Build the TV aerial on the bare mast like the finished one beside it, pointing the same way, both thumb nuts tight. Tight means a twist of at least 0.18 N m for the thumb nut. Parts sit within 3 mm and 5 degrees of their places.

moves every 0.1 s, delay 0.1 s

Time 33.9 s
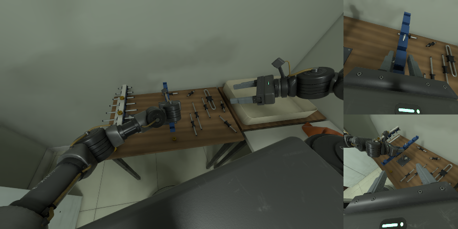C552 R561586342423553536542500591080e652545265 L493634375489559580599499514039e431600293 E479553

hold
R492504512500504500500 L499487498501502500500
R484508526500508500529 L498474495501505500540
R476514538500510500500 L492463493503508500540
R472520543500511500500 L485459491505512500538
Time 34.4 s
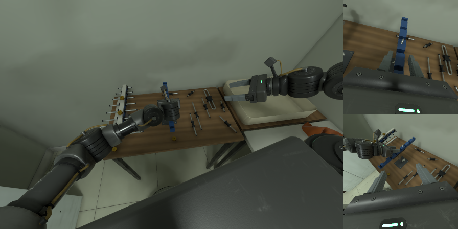C552 R556588349426553541548500588088e651545272 L492627374493558581600499510050e429600293 E479553

R471525543501511501500 L476461489508514500500
R472528541501510500500 L469467486509516500500
R473531538500510500500 L465475485509517500500
R473534537500510500500 L463480483509518499500
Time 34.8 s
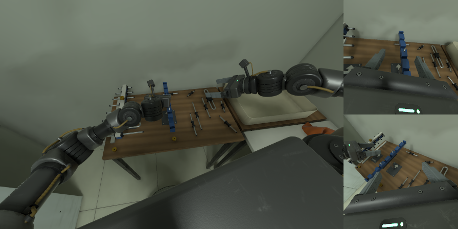C552 R545598366432552551560500580109e645550293 L483613369510549587599499489080e412601289 E479553

R474536536501510500500 L464483481507518499500e442498471
R475538536501510500500 L467482477505519499500e447495470
R476539535501510500500 L474480471501519499500e452485477
R477540534501510500500e467524537 L480477465499519500500e455471484
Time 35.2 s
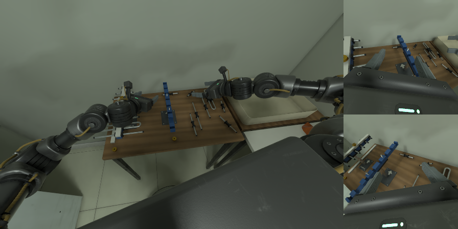C552 R535613380439552560570500571109e635558312 L469605360533541585593500464080e389600278 E479553

R478541533500511500500 L483477461496519502500
R479541533501512500500 L484478458494519503500
R479543532501513501500 L480480458493517504500
R480543532501514501500 L478483460493515505500
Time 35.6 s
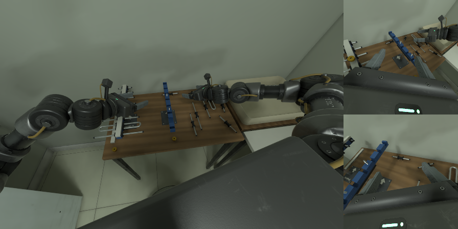C552 R526630394449551569580500560109e621568326 L462596344552546572581500442080e372587273 E479553

R480543532501516500500 L479488467495512504500
R479542532501518500500 L483493476496508503500
R476539533501519500500 L490497487
R473534534501519500500 L496498496499502500500
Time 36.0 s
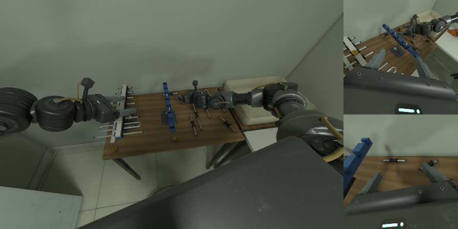C552 R517647407465550579591501540109e603583334 L454591333559552562572500431080e361575266 E479553

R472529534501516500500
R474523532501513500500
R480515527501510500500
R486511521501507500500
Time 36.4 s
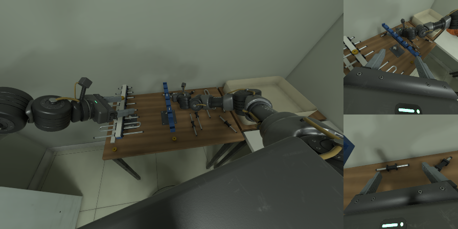C552 R506658420482549585598500521109e579595338 L454591332559553561572500430080e360574264 E479553

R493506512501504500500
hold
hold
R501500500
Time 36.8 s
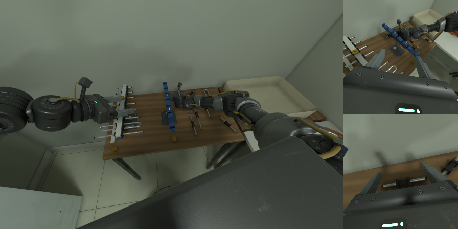C552 R504660425486548586599500516109e569598339 L454591332559553561572500430080e360574264 E479553

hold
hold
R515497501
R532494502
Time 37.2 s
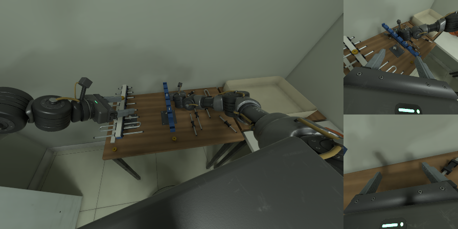C552 R504660425486548586599500516109e569598339 L454591332560553561572500430080e360574264 E479553

R548490504
R554489504499501500500e543483498
R557491504
R558494504499501500500
